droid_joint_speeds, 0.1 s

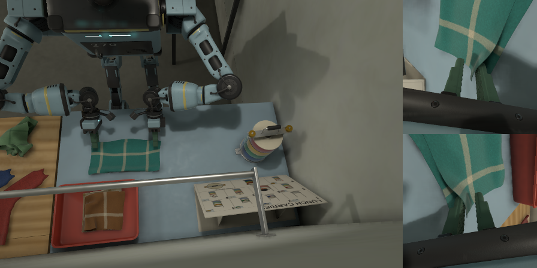R joints 96 36 -110 130 13 -91 19, 438 -137 31, 69 -5 -72, 72 -5 69, 17. L joints 96 35 -109 128 13 -85 14, 452 115 32, 69 -4 -72, -72 4 -69, 20. Torso joints 404. Base. Camera 831 164 1106, -35 14 -93, 12 99 10

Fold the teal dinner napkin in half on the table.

[0.00, 0.00, 0.00, 0.00, 0.00, 0.00, 0.00, 0.82, 0.00, 0.00, 0.00, 0.00, 0.00, 0.00, 0.00, 0.82, 0.000, 0.000, 0.000, 0.00]
